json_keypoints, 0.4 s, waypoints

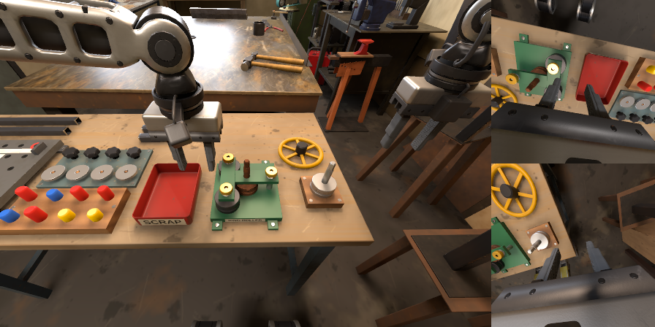R 426 -318 982, 1 0 -100, -10 -99 0, 50. L 387 95 960, 0 0 -100, 3 100 0, 46. Base. Head 0 46. Camera 121 0 1233, 70 0 -72, 0 -100 0
{"right": {"points": [424.9, -318.2, 1101.6, 429.1, -283.0, 981.7, 422.1, -352.5, 981.4]}, "left": {"points": [386.8, 95.1, 1079.8, 388.3, 128.4, 959.9, 386.2, 62.2, 959.8]}, "base": [0.0, 0.0, 0.000], "head": [0.000, 0.798]}

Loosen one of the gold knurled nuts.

{"right": {"points": [419.5, -323.8, 1101.6, 422.8, -288.9, 981.6, 416.3, -358.6, 981.5]}, "left": {"points": [385.2, 49.9, 1041.8, 409.8, 71.5, 921.7, 360.6, 27.1, 921.9]}, "head": [0.001, 0.795]}
